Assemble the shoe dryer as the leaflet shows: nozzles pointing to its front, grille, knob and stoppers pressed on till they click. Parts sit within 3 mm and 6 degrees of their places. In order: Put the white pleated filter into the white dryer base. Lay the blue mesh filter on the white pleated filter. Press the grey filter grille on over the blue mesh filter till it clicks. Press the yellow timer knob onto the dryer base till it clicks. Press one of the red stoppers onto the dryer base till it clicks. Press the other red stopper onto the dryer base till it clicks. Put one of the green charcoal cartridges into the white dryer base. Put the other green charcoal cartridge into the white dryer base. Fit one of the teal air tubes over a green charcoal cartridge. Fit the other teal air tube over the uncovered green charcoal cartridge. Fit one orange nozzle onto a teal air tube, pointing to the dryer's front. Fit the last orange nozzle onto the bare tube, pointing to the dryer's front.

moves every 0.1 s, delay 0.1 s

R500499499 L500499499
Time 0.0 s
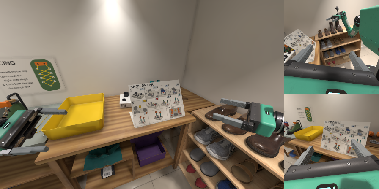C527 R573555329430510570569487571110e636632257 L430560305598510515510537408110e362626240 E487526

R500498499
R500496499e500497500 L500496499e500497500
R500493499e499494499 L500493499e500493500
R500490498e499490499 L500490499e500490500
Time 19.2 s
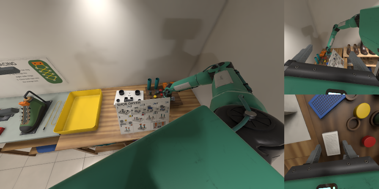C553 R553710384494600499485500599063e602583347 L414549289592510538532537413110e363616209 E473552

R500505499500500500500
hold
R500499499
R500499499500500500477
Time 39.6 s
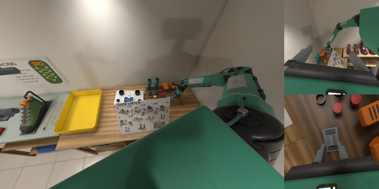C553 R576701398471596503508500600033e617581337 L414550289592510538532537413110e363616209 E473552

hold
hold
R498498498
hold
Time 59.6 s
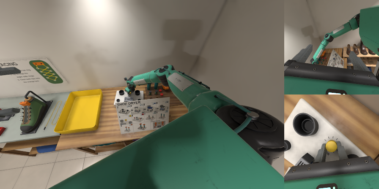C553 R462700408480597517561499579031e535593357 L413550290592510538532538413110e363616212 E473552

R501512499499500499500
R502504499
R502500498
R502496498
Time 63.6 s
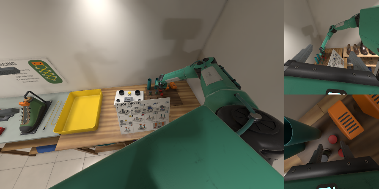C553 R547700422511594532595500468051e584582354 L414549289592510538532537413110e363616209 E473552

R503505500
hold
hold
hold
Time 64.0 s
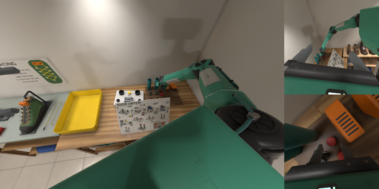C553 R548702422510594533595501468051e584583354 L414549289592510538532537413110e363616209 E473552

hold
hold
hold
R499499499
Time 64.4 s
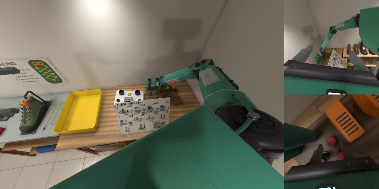C553 R548702422510594533595501468051e584583354 L414550289592510538532537413110e363616209 E473552

hold
hold
hold
R501507501500500499492
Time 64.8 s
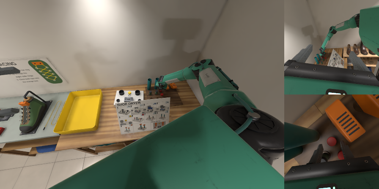C553 R548702422510594533595501468051e584583354 L414550289592510538532537413110e363616209 E473552

R502514504
R502515504
R502511503
R502506501
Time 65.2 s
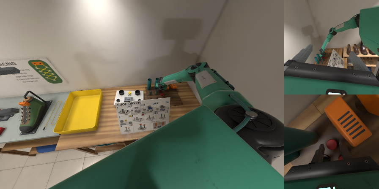C553 R548708424511594532595500468043e580589354 L414550289592510538532537413110e363616209 E473552

hold
hold
R500498498500499500484
hold
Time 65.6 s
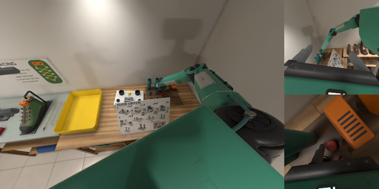C553 R548709425511594532595500468043e579589354 L414549289592510538532537413110e363616209 E473552

hold
hold
hold
R500496499
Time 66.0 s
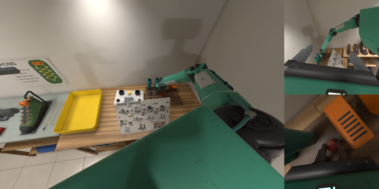C553 R548709425511594532595500469030e579589354 L414550289592510538532537413110e363616209 E473552

R500492499
R500486499
R500482499
R501483499
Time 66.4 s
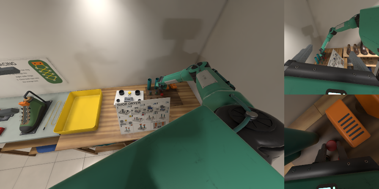C553 R548705425511594533595500469030e581587354 L414550289592510538532537413110e363616209 E473552

R500488499
R500493499
hold
hold
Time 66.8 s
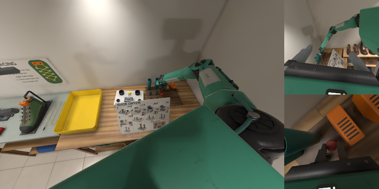C553 R548701425511594532595500469030e584583354 L414550289592510538532537413110e363616209 E473552

hold
R497490497500499500500
R491480496500497500500e502486503
R482469493500493500500e504479504
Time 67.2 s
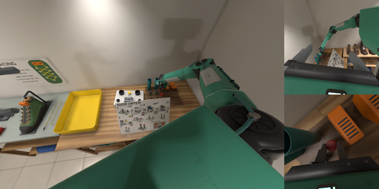C553 R546697424510594533596500471030e585580355 L414550289592510538532537413110e363616209 E473552

R473463489500489500500e506476503
R465463486500487500500
R459468485500486500500
R455475484500486500500
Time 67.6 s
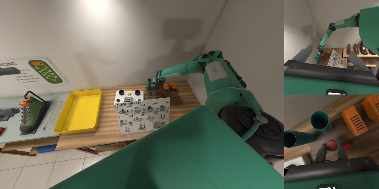C553 R532682419504594534599500489030e587571356 L414550289592510538532537413110e363616209 E473552

R453480483499487500500
R452484482499487500500e479493508
R450487481500487500500e474494509
R450491480500487500500e473498508
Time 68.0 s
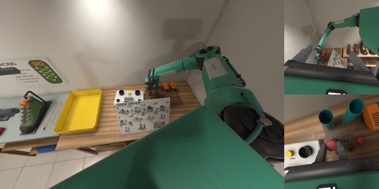C553 R514676412499594534600499506030e583568358 L414550289592510538532537413110e363616209 E473552

R450494481500487500500e471501507
R450497481500487500500e470502506
R450499480499486500500e466504506
R451502480499486500500e466507504
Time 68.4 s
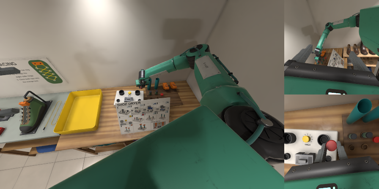C553 R493673403492594533596499526030e571567361 L414550289592510538532537413110e363616209 E473552

R451503481500487501500e464507503
R451506481500487501500e461509502
R451507480500487500500e459511500
R452509480500487500500e459513498
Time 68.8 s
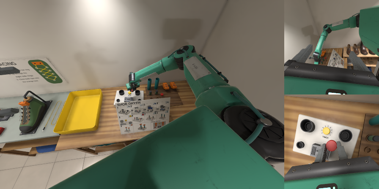C553 R471675395486594530589499546030e556569362 L414549289592510538532537413110e363616209 E473552

R452512481500486501500e461515495
R453516481500486501500e459519493
R455517482500487501500
R463520484500490500500
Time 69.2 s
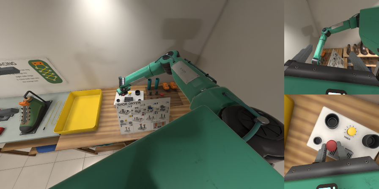C553 R448683385479594526576499565030e535577359 L414549289592510538532537413110e363616209 E473552

R470519487500493500500
R481516491501495500500
R491511495
R498505498
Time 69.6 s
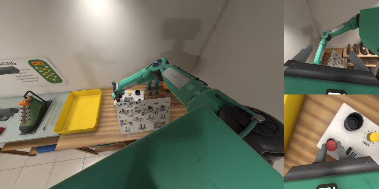C553 R438690381478594525571498570030e526584354 L414549289592510538532537413110e364616209 E473552

hold
hold
hold
hold
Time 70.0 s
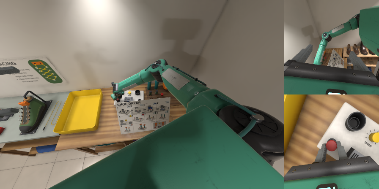C553 R438691381478594525571498570030e525584354 L414549289592510538532537413110e363616209 E473552

hold
R502499500
R503499500
R503499500
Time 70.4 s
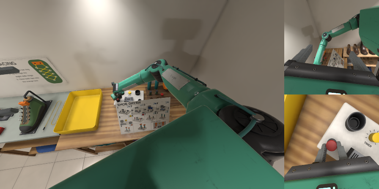C553 R438691381478594525571498570030e525584354 L414549289592510538532537413110e364616209 E473552

hold
hold
R500502500
R499505500499500501500
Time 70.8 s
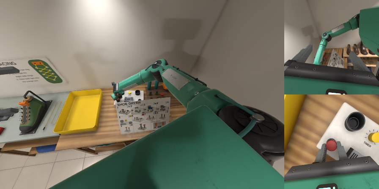C553 R438691381478594525571498570030e525585354 L414549289592510538532537413110e364616209 E473552

R499507499
R500507499
R502508499
R502507499
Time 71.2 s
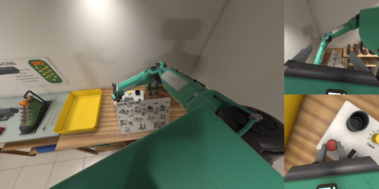C553 R437694381477594524571500570030e524587353 L414549289592510538532537413110e364616209 E473552

hold
hold
hold
R501505500500500500490
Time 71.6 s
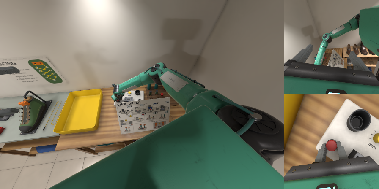C553 R437696381477594524571500570030e524589353 L414549289592510538532537413110e363616210 E473552

R501510501500500500490
R501514501500500500490
R501518501
R501518502
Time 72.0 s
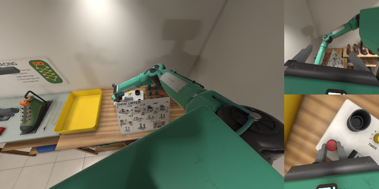C553 R436696383476594525571500570029e522590354 L414549290592510538532538413110e363616212 E473552

R501517502
R502511501
R502504500
R502500500
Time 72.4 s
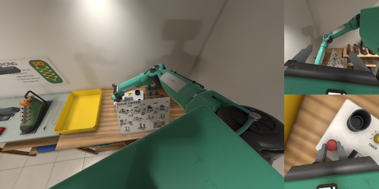C553 R437696382476594524571500570029e523589353 L413549290592510538532537413110e363616211 E473552

R502497499
R502496499
hold
hold
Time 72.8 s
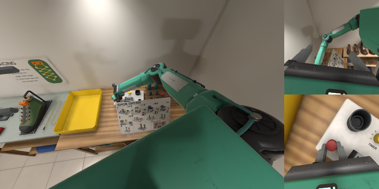C553 R437696381477594524571500570029e525589352 L414549289592510538532537413110e364616209 E473552

hold
R502496499501500500516
hold
hold
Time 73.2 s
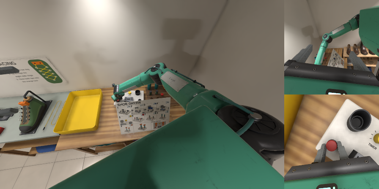C553 R437695381477594524571500570043e525589352 L414549289592510538532537413110e364616209 E473552

hold
hold
hold
hold
